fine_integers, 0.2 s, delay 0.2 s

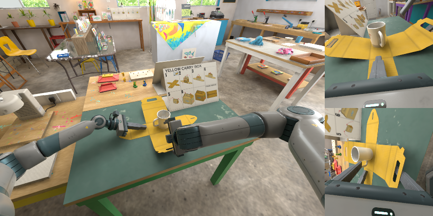R 541 50 88, 57 28 -77, -69 -35 -64, 128. L 633 216 18, 43 -76 -48, -87 -49 -1, 0. Base. Head 10 40. Camera 137 16 614, 75 13 -64, 17 -99 0
54100,4986,8791,-21390,13194,-4809,12768,63305,21641,1779,20141,-11851,11968,0,0,0,0,1730,6977

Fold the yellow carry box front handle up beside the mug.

54212,5037,8724,-21395,13201,-4805,12800,69930,27149,2937,20062,-12167,11607,0,-3,0,3,1728,6977
